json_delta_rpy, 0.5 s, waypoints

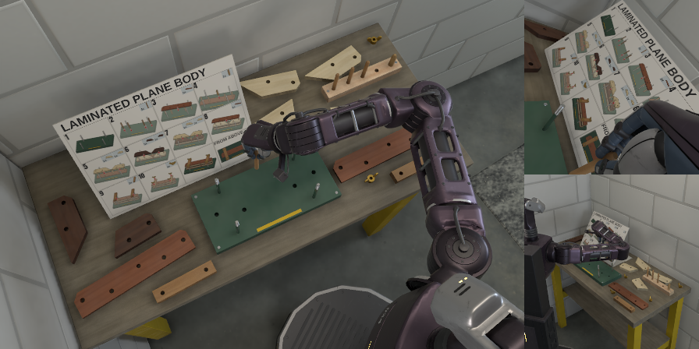R 505 -221 186, 0 0 -100, 100 0 0, 2, tips 13 31 104, 20 43 105, 5 47 105, -8 35 49, -18 34 44. Base. Camera 297 146 1177, 16 -31 -94, -87 -49 1

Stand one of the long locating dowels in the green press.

{"arm": {"position": {"x": 32.6, "y": 108.2, "z": -49.0}, "rotation": {"roll": -0.1, "pitch": -0.2, "yaw": 8.5}, "grip": 0.00, "thumb": {"thumb_x": 1.0, "thumb_y": 8.1, "thumb_z": -2.8}, "index": {"index_x": 0.0, "index_y": -1.0, "index_z": 0.0}, "middle": {"middle_x": -0.3, "middle_y": -5.2, "middle_z": -2.2}, "ring": {"ring_x": -0.1, "ring_y": -0.7, "ring_z": 0.6}, "little": {"little_x": 0.2, "little_y": 0.0, "little_z": 0.0}}}
